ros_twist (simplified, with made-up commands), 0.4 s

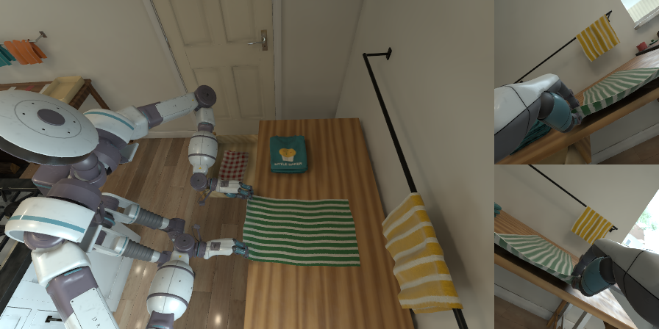R 592 -124 833, 60 0 -80, 80 0 60, 0, tips 22 53 152, 30 70 155, 6 65 153. L 592 147 830, 62 0 -78, -78 0 -62, 0, tips 22 -54 151, 30 -72 154, 6 -68 153. Base. Camera 758 -407 1886, -14 57 -81, 99 8 -12

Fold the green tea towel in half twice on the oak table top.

right_twist: {linear: {x: 0.000, y: -0.001, z: 0.061}, angular: {x: -0.01, y: 0.42, z: 0.01}}
right_gripper: {position: 0.000}
right_thumb: {thumb_x: 0.000, thumb_y: 0.000, thumb_z: 0.000}
right_index: {index_x: -0.002, index_y: -0.004, index_z: -0.002}
right_middle: {middle_x: 0.000, middle_y: 0.000, middle_z: 0.000}
left_twist: {linear: {x: 0.001, y: 0.001, z: 0.061}, angular: {x: 0.00, y: 0.42, z: 0.00}}
left_gripper: {position: 0.000}
left_thumb: {thumb_x: 0.000, thumb_y: 0.000, thumb_z: 0.000}
left_index: {index_x: 0.000, index_y: 0.000, index_z: 0.000}
left_middle: {middle_x: 0.000, middle_y: 0.000, middle_z: 0.000}
cmd_vel: {linear: {x: 0.000, y: 0.000}, angular: {z: 0.000}}
